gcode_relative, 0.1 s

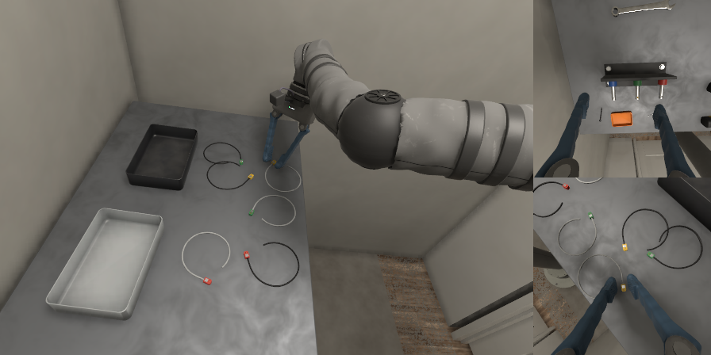R 531 -497 18, 15 39 -91, 93 -36 0, 20. L 441 615 157, 0 0 -100, 0 -100 0, 124. Camera 496 55 518, 6 -69 -72, -97 -22 14

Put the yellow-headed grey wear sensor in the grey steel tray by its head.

T1 G91 G1 X0.0 Y0.0 Z0.0 A0.0 B0.0 C0.0 S7.4
